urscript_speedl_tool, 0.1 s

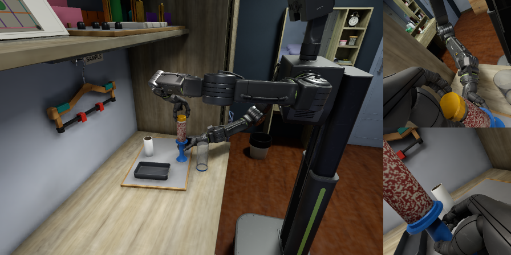R -43 558 881, -60 26 -76, -78 0 62, 18, tips 12 22 104, 19 52 106, 6 53 105, -9 36 47, -18 35 43. L -44 390 875, 0 100 0, -72 0 -70, 49, tips 13 -8 105, 20 -70 105, 5 -70 105, -9 -34 56, -18 -32 50. Base. Camera 634, 0 45 89, 100 -1 0

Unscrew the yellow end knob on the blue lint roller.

speedl(in_tool([0.000, 0.000, 0.000, 0.00, 0.00, 0.00]), a=5) # right
rq_move(245) # right
set_thumb([0.000, 0.000, 0.000]) # right
set_index([0.000, 0.000, 0.000]) # right
set_middle([0.000, 0.000, 0.000]) # right
set_ring([0.000, 0.000, 0.000]) # right
set_little([0.000, 0.000, 0.000]) # right
speedl(in_tool([-0.005, -0.001, 0.002, -0.02, -0.07, -0.06]), a=5) # left
rq_move(137) # left
set_thumb([0.000, -0.050, 0.000]) # left
set_index([0.000, 0.060, 0.000]) # left
set_middle([0.000, 0.060, 0.000]) # left
set_ring([0.000, 0.000, 0.000]) # left
set_little([0.000, 0.000, 0.000]) # left
set_base([0.000, 0.000, 0.00])
